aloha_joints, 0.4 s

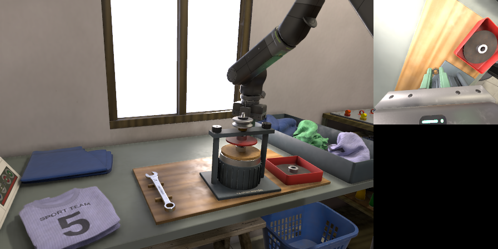R joints -6 56 68 0 55 -110, 665 0 128, 0 0 -100, -90 -43 0, 17. Torso joints 501. Base. Camera -19 618 423, 85 -45 -28, -47 -88 2
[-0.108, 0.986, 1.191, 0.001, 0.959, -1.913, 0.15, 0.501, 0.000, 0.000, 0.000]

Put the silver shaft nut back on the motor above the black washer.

[-0.174, 0.801, 1.255, 0.004, 1.083, -2.378, 0.00, 0.501, 0.000, 0.000, 0.000]
